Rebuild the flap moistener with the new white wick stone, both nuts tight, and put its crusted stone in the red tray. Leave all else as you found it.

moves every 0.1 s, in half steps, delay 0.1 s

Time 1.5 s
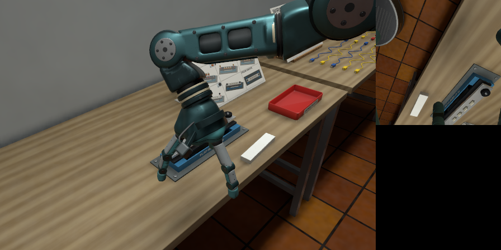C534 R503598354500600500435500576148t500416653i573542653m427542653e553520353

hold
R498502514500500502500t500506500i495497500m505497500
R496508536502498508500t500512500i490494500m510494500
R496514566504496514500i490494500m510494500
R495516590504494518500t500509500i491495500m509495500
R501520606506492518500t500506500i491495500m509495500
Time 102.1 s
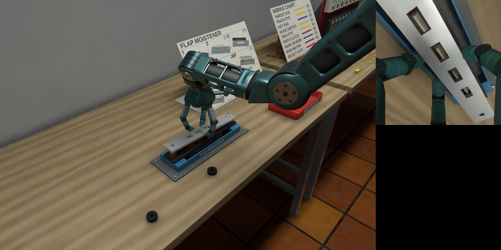C534 R504630437497600491469490405045t500473651i535520652m478513651e555570389

hold
hold
hold
R500502500502500498500
R500504498504500496500
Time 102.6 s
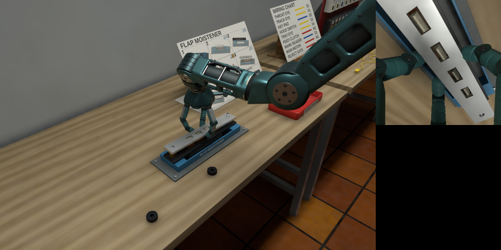C534 R504631437499600492469492405045t500473651i535520653m478513650e555570389

R500504498504500496500
R500502500
R500502502502500498500
R502502504
R500500498
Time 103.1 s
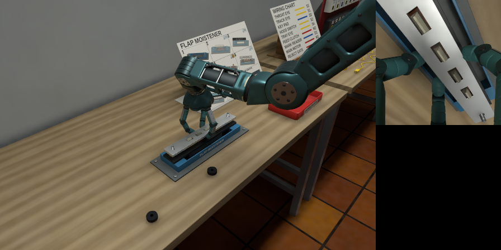C534 R504632437502600494469495405045t500473651i535520653m478513650e554569388

R500498492
R496498494
R496498500
R502498500
R508498500
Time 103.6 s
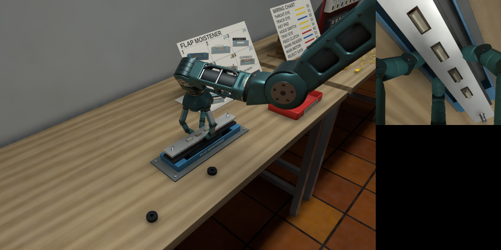C534 R504632437501600495469495405045t500473651i535520653m478512650e554569388

R506500500500500498500
R500502498502500496500
R500504498
R500504498
R502502500500500498500
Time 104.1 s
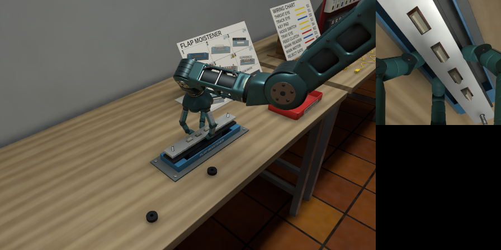C534 R504633437503600496469497405045t500473651i535520652m478512650e553569388

hold
hold
hold
R502502498t500503499i484491496m506497498
R502500498t500496500i491495498m498501500
R504498496t500485502i501501500m486508502
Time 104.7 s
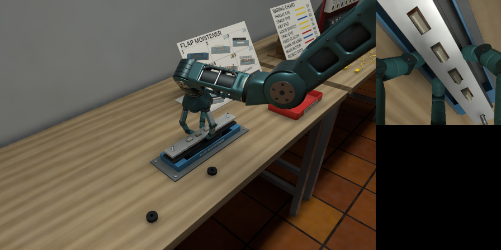C534 R504633437504600496469497405046t500472651i535520653m478513651e553569388

R504498496t500481502i506503500m481511502
R502494496t500482501i507504500m481511501
R500488498t500490500
R500482500t500497500i502501500m496502500
R500474500t500501500
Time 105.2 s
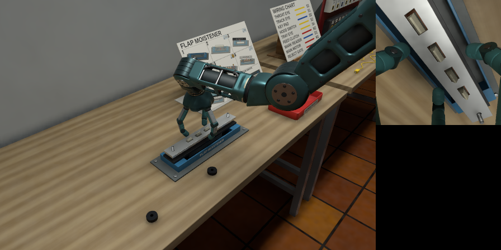C534 R505631436504600496469497405080t500451652i541524653m458524652e554569388

R500464490500496502500
R500460472500488502500t500503500i498499500m502499500
R502466444502474502500t500508500i493496500m507496500
R507476418502462502500t500512500i490494500m510494500
R517490406502456502500t500512500i490494500m510494500
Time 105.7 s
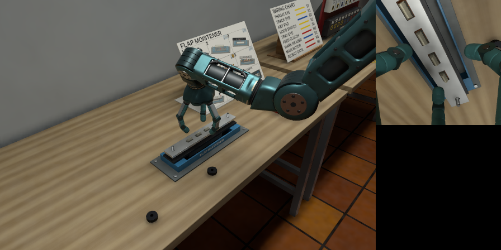C534 R505622425502600497486498401066t500459653i536521653m463521652e560575380

R525504408502454502500t500501500i498499500m501499500
R525526418500454502500t500505499i494496499m506496499
R523544426500454502500t500503500i498499500m502499500
R518552440500460502500i497498500m504498500
R514548454500466502500t500501500i498499500m502499500
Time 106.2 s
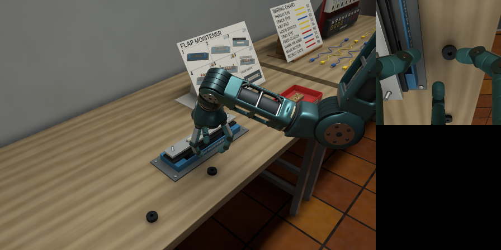C534 R511629404501600500527500404051t500467652i529517652m470517652e578583367

R508530474498480502500t500506499i491495498m508495498
Rt500501500i498499500m501499500
Rt500499500i501501500
hold
hold
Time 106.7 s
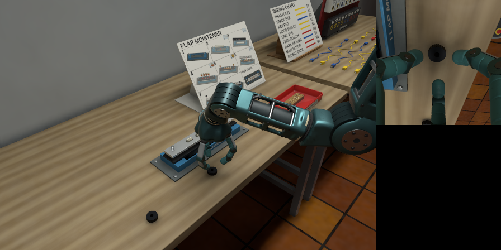C534 R512633401500600499536499407047t500468652i527516652m472516652e581584366

hold
R498500500
hold
hold
hold
R500524500502500500500
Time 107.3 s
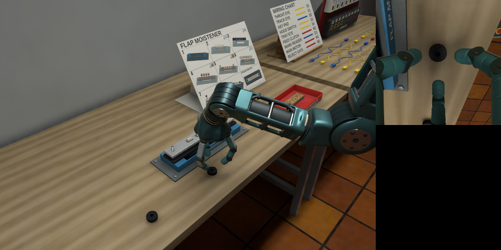C534 R512633401500600499536499407048t500467652i528516652m472516652e581584366

R500546498
R500548498
R498536500
R498522500
hold
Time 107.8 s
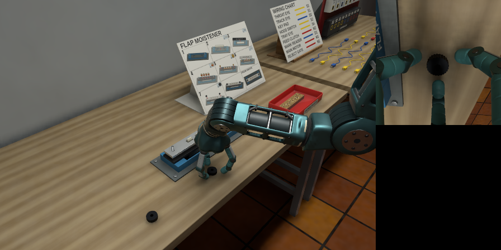C534 R512643400500600500536500407048t500467652i528516652m472516652e581584366

hold
Rt500502500i498499500m502499500
Rt500508500i493496500m507496500
Rt500511500i490494500m510494500
Rt500511500i490494500m510494500
Rt500501499i498499499m502499499
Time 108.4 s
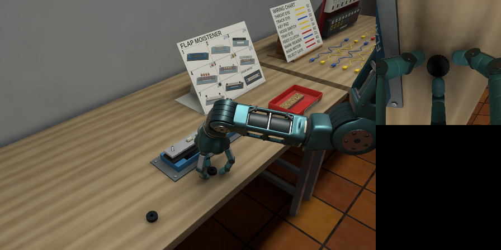C534 R512643400500600500536500407032t500476652i521512652m479512652e582584366

Rt500505498i494496497m506496497
Rt500508497i489494495m511494495
Rt500511496i487492494m513492494
hold
hold
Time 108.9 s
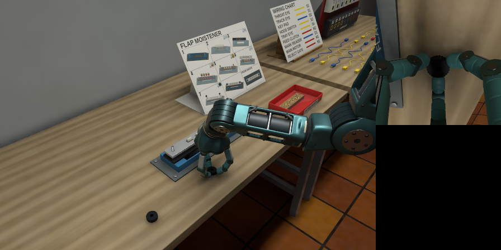C534 R512643400500600500536500407024t500479652i518510651m482510651e582584366

R502476502
R502452506
R508448524
R516454546
R523464570
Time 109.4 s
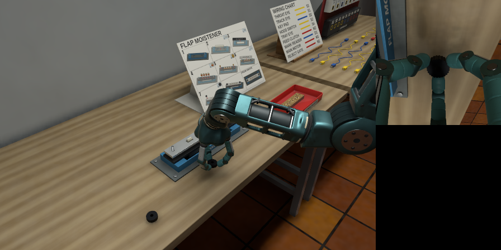C534 R513635403500600500536500407024t500479651i518510651m482510651e582584366

R527470584
R529472588
R529472590
R529474590
R529474588
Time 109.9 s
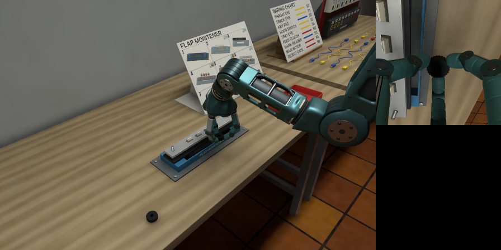C534 R520626427500600500536500407024t500479651i518510651m482510651e579583374

R529476584
R527482580
R525490572
R522498564
R518504556
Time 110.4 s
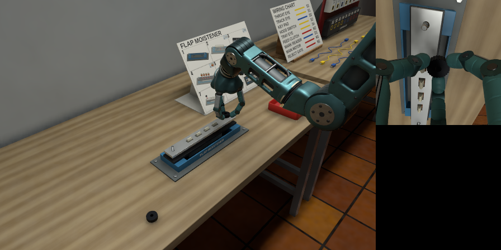C534 R528621448500600500536500407024t500479651i518510651m482510651e576580385

R514508546
R508506526
hold
hold
hold
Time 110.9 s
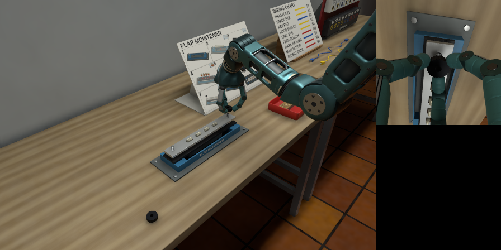C534 R530623456500600500536500407024t500479651i518510651m482510651e576578389

hold
R500510500
R500522500
R500526498
R500520498500506502500
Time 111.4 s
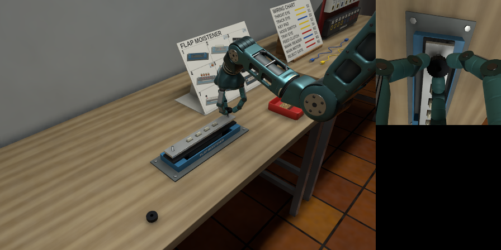C534 R530625456500600500536500407024t500479651i518510651m482510651e576579388

R500512500500536502500
R500504498500568500500
R500500498500584500500
R500502498500588500500
R500502498500590498500
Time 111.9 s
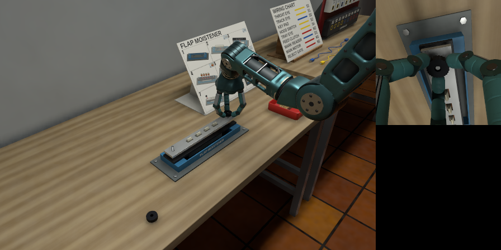C534 R530628456499600500486500401024t500479651i517510651m482510651e571577390

R500500498498588498500
R500500498498588500500
R500502500500588500500
R500500498500588500500
R500500498498582500500
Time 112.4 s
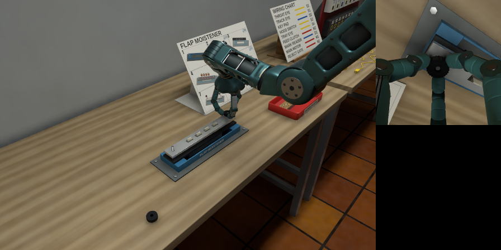C534 R530628456499600501418500443024t500479651i517510651m482510651e561568399

R500500500498550500500
R500500500498518498500
hold
R500500498500500500500
hold
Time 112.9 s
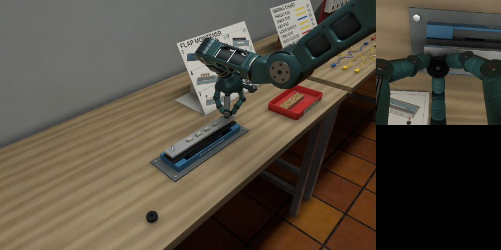C534 R530628456500600500404500471024t500479651i517510651m482510651e558564403

hold
R498500498t500507497i492496496m509495496
R498500496t500502499i497499499m503498499
R496500494500494502500t500499500i501500500m499500500
R494500492500488502500t500499500i501501500m499501500
R490500490500482500500t500499500i502501500m499501500
